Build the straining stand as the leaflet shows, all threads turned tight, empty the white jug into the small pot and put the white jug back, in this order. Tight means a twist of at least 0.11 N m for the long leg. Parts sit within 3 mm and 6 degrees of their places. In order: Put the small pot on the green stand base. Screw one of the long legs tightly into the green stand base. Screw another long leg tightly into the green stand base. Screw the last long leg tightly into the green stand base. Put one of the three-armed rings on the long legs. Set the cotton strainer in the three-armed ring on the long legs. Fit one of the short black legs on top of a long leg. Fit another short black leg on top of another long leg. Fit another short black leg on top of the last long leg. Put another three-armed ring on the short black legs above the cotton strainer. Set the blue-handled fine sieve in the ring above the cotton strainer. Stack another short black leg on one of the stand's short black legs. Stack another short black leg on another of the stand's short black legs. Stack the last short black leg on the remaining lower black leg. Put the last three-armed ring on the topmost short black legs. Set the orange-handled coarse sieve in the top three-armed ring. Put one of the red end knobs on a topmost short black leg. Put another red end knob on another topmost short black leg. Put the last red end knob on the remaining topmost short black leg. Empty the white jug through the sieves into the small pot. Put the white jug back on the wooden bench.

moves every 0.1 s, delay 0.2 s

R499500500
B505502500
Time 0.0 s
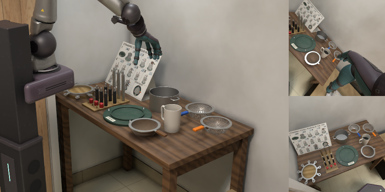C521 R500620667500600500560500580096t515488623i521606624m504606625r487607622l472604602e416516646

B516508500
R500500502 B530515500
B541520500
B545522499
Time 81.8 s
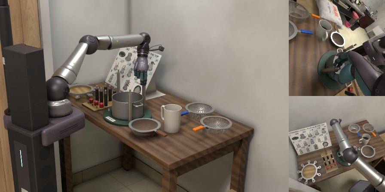C521 R501688789497599512493512401019t515528624i524563625m506562625r490543556l478542551e430628758

R501500499501463500500t500499500m500501500r500499506l500499503
R501499499502441500500l500500502
R501499498502429500500r500501503l500500502e448461492
R501498498502424500500r500500502
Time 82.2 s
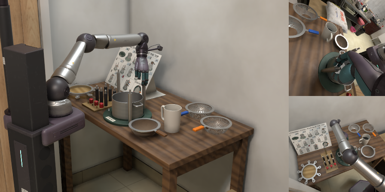C521 R501688789494599512516513402021t515529624i524565625m506565625r490540563l478539556e427626759

R501499499502423500500r500500502l500500502
R501499500501423500500
R501500500501423500500l501500501
R500500501501424501500l501500501
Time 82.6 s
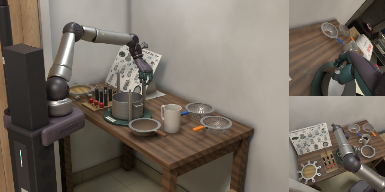C521 R501688789484599506584517449022t515528624i524565625m506565625r490541565l478539558e412611754

R500499501501426501500r500499500
R499498501501429501500
R499497501501430501500
R499496501501430501500
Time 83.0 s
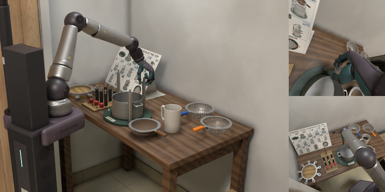C521 R501689789482598491593520532022t515528624i524565625m506565625r490540566l479539559e418596739

R499496501501427501500
R499497500501425501500e555512470
R499497500500424502500
R498497500500423502500
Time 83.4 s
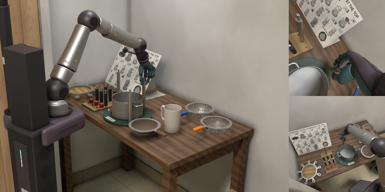C521 R501689789493598479539522590022t515528624i524565625m506565625r490540566l479539559e436591723

R498498499499423501500
R498499497499423501500
R498499496499423500500
R498499496499424500500
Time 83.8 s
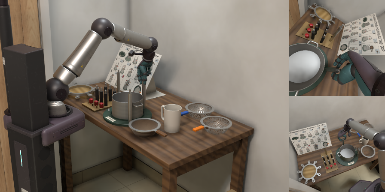C521 R501688790512597479454524586022t515528624i524565625m506565625r490540566l479539559e451599718

R499499495499424499500
R499499495498429499500
R499499496498450500500
R499499498
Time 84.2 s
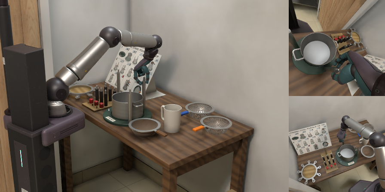C521 R501688789525597496405526519022t515528624i524565625m506565625r490540566l479539559e460610723

hold
R500500499500498500500
hold
hold
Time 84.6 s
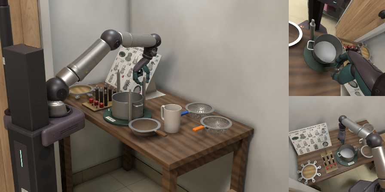C521 R501688789525597503404526487022t515528624i524565625m506565625r490540566l479539559e461614727

Ri500499500m500499500
Rt500504500i500495500m500496500
R499499499i500495500m500496500
Ri500494500m500495500
Rt500498500i500495500m500495500
Rt500503499i499499499m500499499
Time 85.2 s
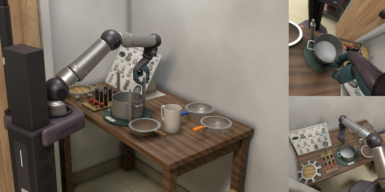C521 R501688789526597503404526487017t515530624i524561626m506562625r490540566l479539559e461614727

Rt500509498i499498499m500499499r500501499l500500499
Rt501514497i499497498m500497498r500500497l500500497
Rt501512497i499496498
R499499500500515500500i499494498m500494498r500500497l501501497
R499499501500539500500r500500497
R500499502500561500500i499495499r500500497l501501498
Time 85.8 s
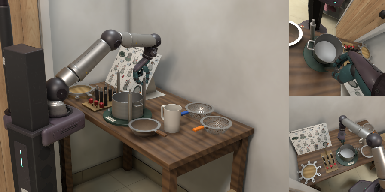C521 R501688789526597503404526487014t516531624i524559625m506561625r490540563l479540557e461614727

R501499502500572500500t501511497r500500497l500500498
R502499502501575500500e482469485
R502499502501576500500r500501497l500500498
R503499501501577499500
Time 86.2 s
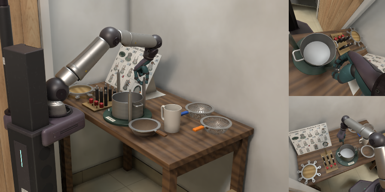C521 R501688789523597488412526540014t515531624i524559625m506561625r490540560l479541554e459609723

R503499500500577499500
R504499499500577499500t501512497r499501499l500501499
R504500498500577499500
R503500497501577499500
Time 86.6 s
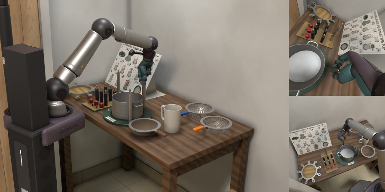C521 R501688790506596474477526594014t515531624i523559625m506561625r490541557l479541552e450598720

R503500496500576499500t502511497r500502499
R502500495500576499500
R502500495499576499500
R501500495499577499500e453521547
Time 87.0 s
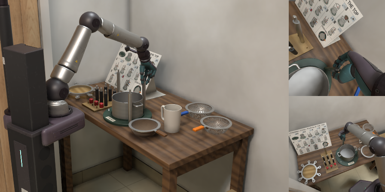C521 R501688790483596480558526577014t515531624i524559625m506562626r490542556l478542551e435593725

R500500494499577499500e460529547
R499499494499577499500e470535545
R498499495499576500500
R497499495499576500500
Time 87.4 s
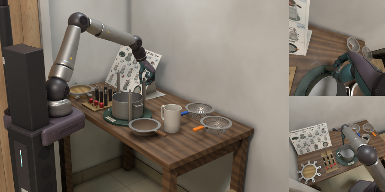C521 R502688789473596501596527503014t515531624i524559625m506561625r490543556l478542551e420598740

R496500496499576500500
R496500496499577500500
R496500497499576501500
R496500498499561501500
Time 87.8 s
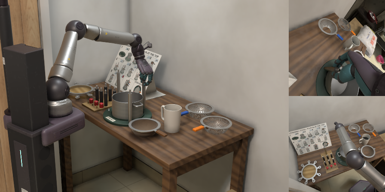C521 R502688789484596521562526426014t516531624i524559625m506561626r490543556l478542551e417610752

R497500498500536501500
R498499498500515501500
Rt501510497i500496499
Rt501511497i499495499m499494497
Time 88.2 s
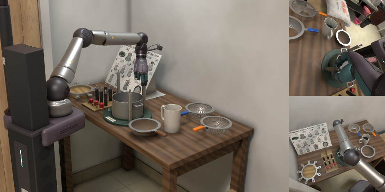C521 R502688789502597525497525403014t516531624i524559625m506561626r490543556l478542551e424619756

hold
Rt500508498i499497499m500496498
Rt500502499i500499499m501499500
Rt500499500i500501500m501502501
Rt500497500i500503500m500504501
Rt500497500i500503500m500505500
hold
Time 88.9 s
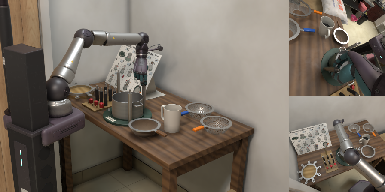C521 R501688789502597525493525404016t517529624i524560626m506560625r490543556l478542551e425620756

Rt499500500i500504500m500502500r500499501l500500501
Rt499501500i500503500r500497503
R501500499500495500500r500498506l501498505
R502500499500473500500r500500505l500499503
